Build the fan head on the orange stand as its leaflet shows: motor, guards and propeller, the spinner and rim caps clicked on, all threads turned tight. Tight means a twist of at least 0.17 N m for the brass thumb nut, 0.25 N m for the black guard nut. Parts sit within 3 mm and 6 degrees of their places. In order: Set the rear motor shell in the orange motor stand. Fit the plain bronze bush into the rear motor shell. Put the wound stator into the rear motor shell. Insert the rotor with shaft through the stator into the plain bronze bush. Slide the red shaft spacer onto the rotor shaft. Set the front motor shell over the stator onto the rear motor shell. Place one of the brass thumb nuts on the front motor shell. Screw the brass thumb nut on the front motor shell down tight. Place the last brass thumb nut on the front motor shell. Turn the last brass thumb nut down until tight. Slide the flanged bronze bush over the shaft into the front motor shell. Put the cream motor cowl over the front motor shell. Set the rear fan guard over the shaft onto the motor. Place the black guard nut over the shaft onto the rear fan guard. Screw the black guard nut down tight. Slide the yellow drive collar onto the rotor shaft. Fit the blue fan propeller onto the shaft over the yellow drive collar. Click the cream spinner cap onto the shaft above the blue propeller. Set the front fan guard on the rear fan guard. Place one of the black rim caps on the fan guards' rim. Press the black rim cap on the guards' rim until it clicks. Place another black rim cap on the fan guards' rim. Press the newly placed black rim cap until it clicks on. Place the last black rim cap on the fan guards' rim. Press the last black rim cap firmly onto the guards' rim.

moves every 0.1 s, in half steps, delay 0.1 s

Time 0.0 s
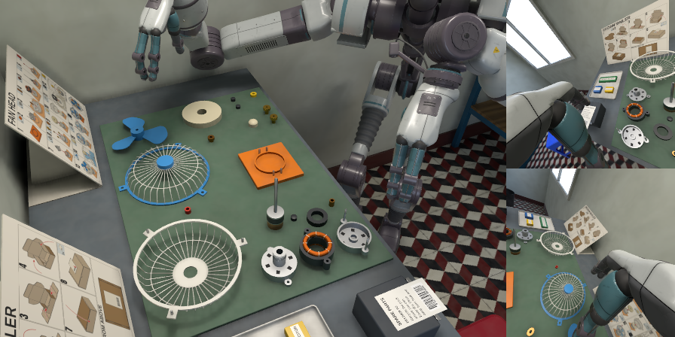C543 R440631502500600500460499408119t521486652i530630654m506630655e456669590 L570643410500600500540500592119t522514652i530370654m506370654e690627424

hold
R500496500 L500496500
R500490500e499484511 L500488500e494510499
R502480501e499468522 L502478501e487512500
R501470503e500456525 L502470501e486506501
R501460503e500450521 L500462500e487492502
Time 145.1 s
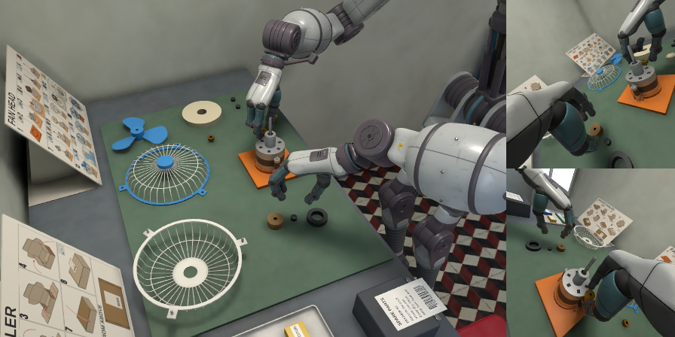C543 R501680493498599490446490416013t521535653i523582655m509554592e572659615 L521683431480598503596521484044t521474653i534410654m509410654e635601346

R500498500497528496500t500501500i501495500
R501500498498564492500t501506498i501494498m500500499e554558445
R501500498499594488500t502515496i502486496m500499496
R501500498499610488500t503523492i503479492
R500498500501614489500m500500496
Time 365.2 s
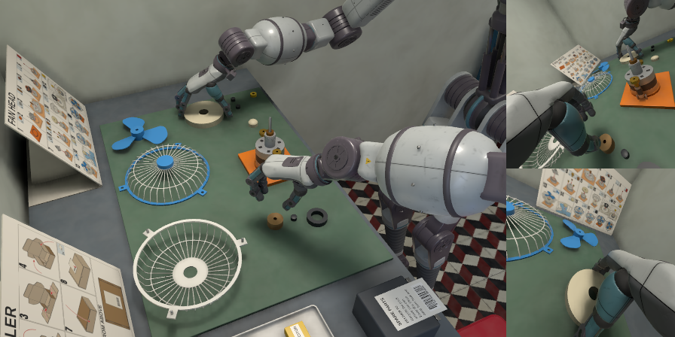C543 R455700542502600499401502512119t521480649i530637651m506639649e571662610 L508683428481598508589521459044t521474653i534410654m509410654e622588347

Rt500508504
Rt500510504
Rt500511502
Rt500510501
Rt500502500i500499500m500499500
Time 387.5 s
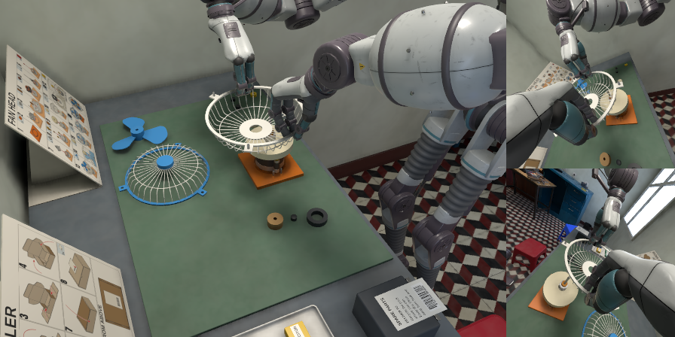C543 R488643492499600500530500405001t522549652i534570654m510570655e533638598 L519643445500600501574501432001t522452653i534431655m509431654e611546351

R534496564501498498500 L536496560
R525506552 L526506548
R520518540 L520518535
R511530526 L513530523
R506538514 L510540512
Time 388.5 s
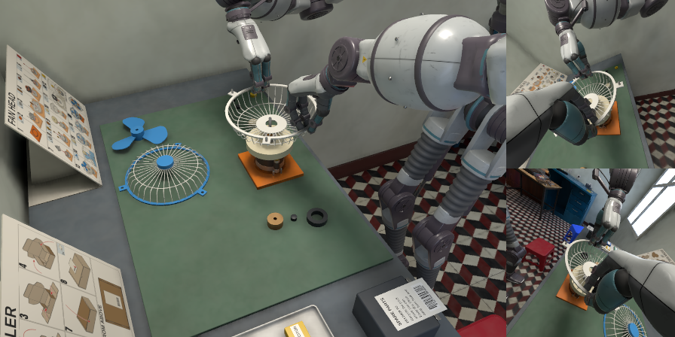C543 R497655509500600500532500405001t522549652i534570654m509570654e546640616 L528656461500600500574500432001t522452653i534431655m509431654e602555354

L501510498
R499502502500502500500
hold
R498502504 L500504500
R495504504 L497506501499502502500
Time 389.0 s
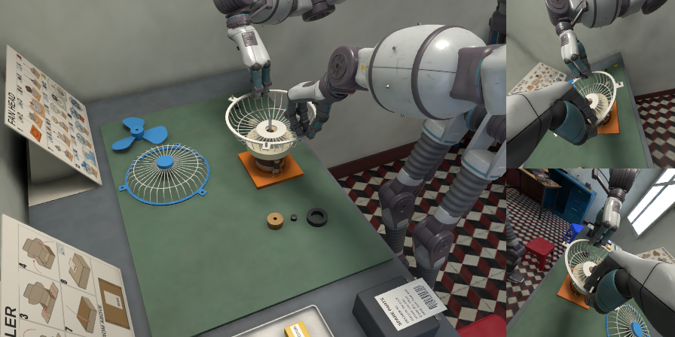C543 R497658509500600500531500405001t522549652i534570654m509570655e548641617 L528659461500600500574500432001t522452653i534431655m509431654e602557354

R494508506501502503500 L494510503
R494514506 L495516502
R497518505 L497520501
R499520502 L499520497
R497520501 L499518497
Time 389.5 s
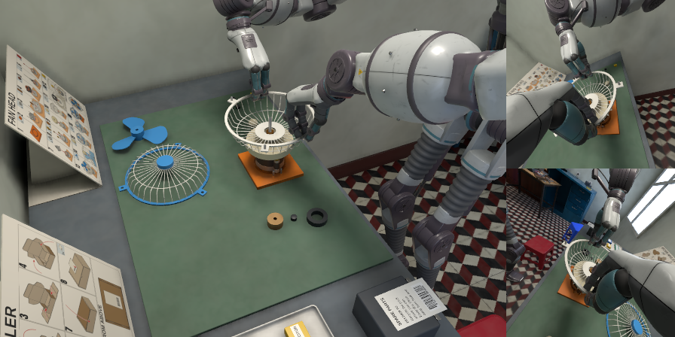C543 R497661510499600500530500405001t522549652i534570654m509570655e549641618 L527662462499600500573501432001t522452653i534431655m509431654e601560355

L499512497
hold
R499500502
Rt502519493m499487494
R499502502 L499502497497500501500
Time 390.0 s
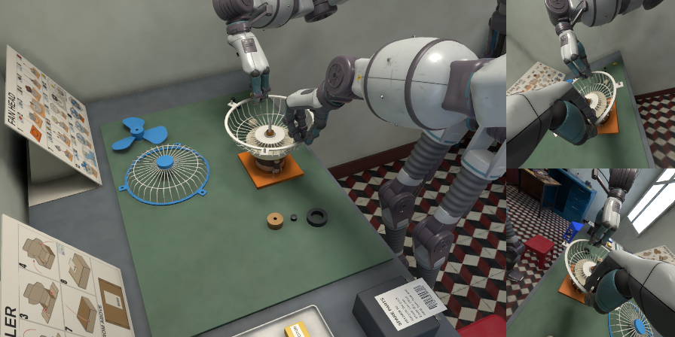C543 R497663510500600500530500405001t522549652i534570654m509570655e550642618 L527664462499600500573501432001t522452653i534431655m509431654e601562355

R497506501499500502500 L499506497
R497512501 L499512497
R497518501 L499518497
R497518501 L498518499
R497512501 L499514497
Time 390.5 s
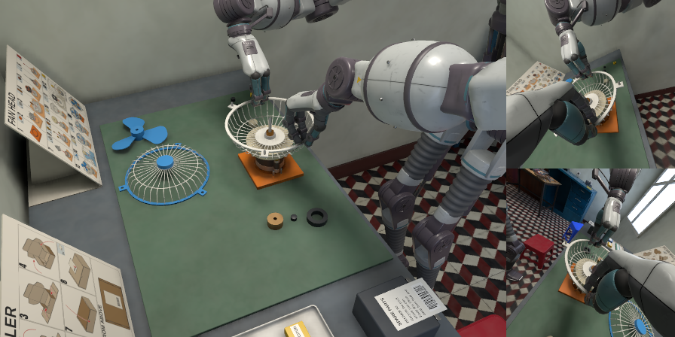C543 R497665510499600499531500405001t522549652i534570654m510570655e551643618 L527666462499600500573501432001t522452653i534431655m509431654e600564355

hold
L499500497
R499502502
L499500497497500501500
R499502502 L501502498
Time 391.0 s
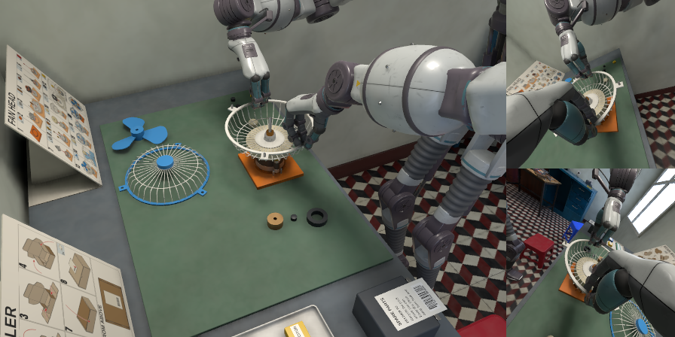C543 R497667510499600499531500405001t522549652i534570654m510570655e551643618 L527667462499600500573501432001t522452653i534431655m509431654e600565355

R501502503
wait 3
R497502501500500500500t501510497i499495498m499493497 Lt501489497i499507498m499506498
Rt500499500i500499500m500499500 Lt500499500i500501500m500501500
Ri500501500m500501500 Lt500501500i500499500m500499500
hold
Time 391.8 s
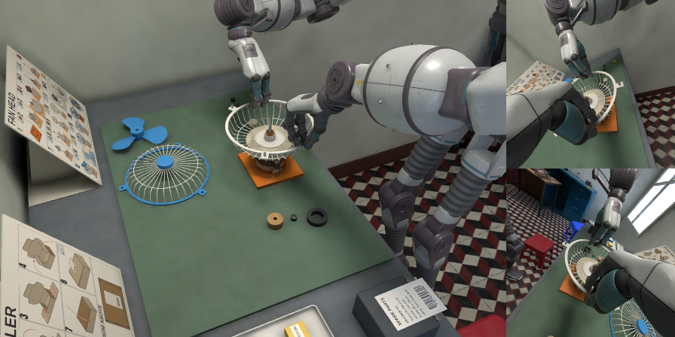C543 R497667510499600499531499405002t522548653i534571655m510570655e551643618 L527667462498600499573501432002t522453653i534430656m509430655e600565355

Rt500499500i500501500m500501500 Lt500501499i499499499m500499499
hold
Rt500495500i500505500m500505500 Lt500505500i500495500m500496500
Rt500491500i500509499m499509499 Lt500508500i500491499m500492499
Rt500489500i500513499m499511499 Lt500511501i500487499m499488500
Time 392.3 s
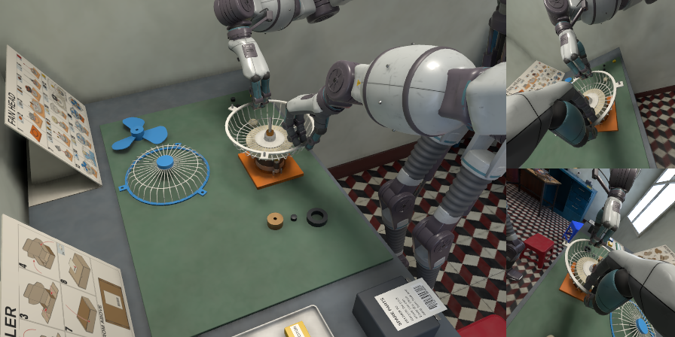C543 R497667510499600499531500405007t522546653i534574655m510573655e551643618 L527668462498600499573500432007t522455653i533427655m510427655e600565355

Ri499507500m500506500 Li500492500m500492500
Rt500495500i499501500m500502500 Li500497500m500497500
Lt500502500
Ri500498500
Li500501500
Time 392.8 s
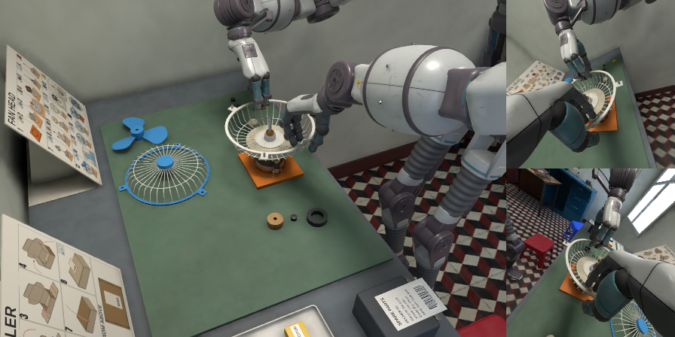C543 R497667510499600499531500405028t521534653i533582654m509583654e551643618 L527668462498600499573500432028t521466653i533417654m509417654e600565355

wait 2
R500480500 L500484500
R497462501498502499500 L502468496500502500500t500502500i500498500m500498500e504466500
R479448498496512500500 L505462478500512500500t500506500i500494500m500494500
R459452496492520498500 L509474457501522498500t500509500i500491500m500491500e525438491
R442468494490526497500 L512492443501528498500t500511500i500490500m500490500e534458484
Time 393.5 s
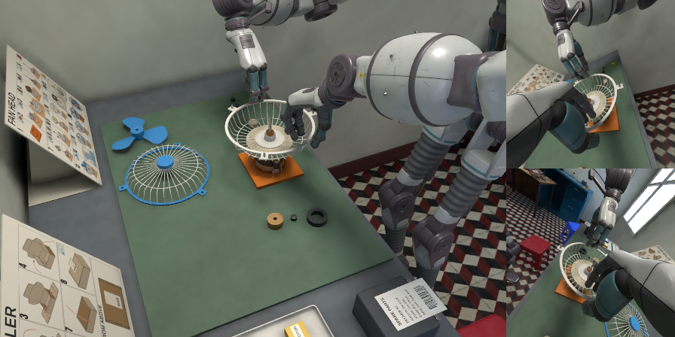C543 R494659510499600497526498403028t521534653i533582654m509583654e550641618 L528662459498600499569500428035t521470653i533414654m509414654e601559355

R436486493488530496500 L511506440501530498500t500511500i500489500m500489500e534482482
R434500492488532498500 L511516438501532498500t500511500i500489500m500489500e543520475
R431506493487532500500 L509520437501532498500t500508500e553560469
R433520494487532500500 L514532435502534496500e555586468
R436536493487532502500 L514546431501536498500e544584476
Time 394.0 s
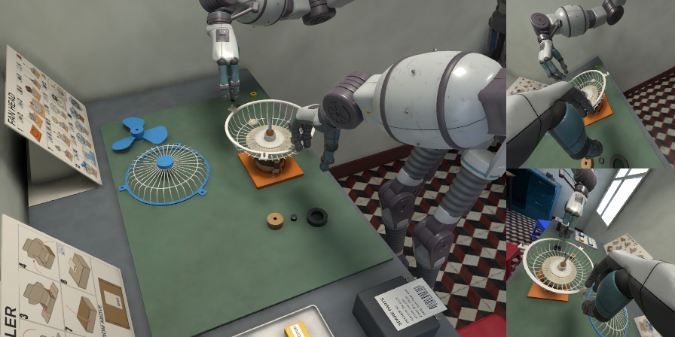C543 R478657507500599486499487401028t521534653i533582654m509583654e549643615 L531664444499600500547500412066t521485653i533399654m509398654e612559349

R445548493489528503500 L512558434501536498500e530570486
R461550497492520502500 L508572450499528497500e511558497
R479540500 L505572469498516499500e498546504
R495526502499504502500 L503564486498508499500e492534507
L500544496
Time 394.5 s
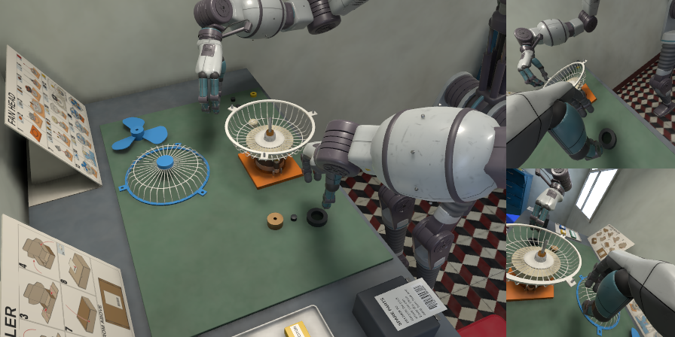C543 R467667506498598480483480404028t521534653i533582654m509583654e553650611 L534680431500600500526500403067t521486653i533398654m509398654e619576346

L498518499
hold
R500502500 L502502501
hold
hold
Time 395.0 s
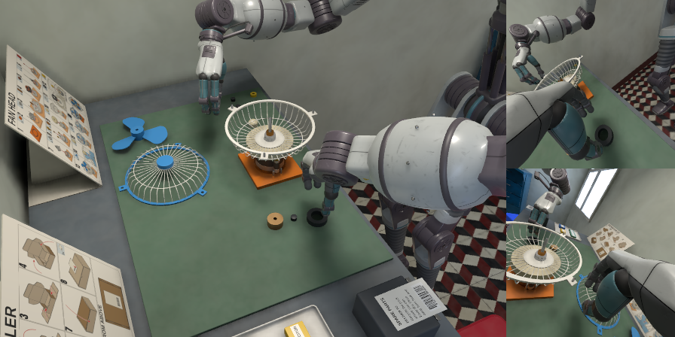C543 R467667506497598480482480404028t521534653i533582654m509583654e553650611 L534684431500600500525500403067t521486653i533398654m509398654e618579347

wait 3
L499514502
L499528502
L502544501
L500550500e492524507
L502552501e491524509
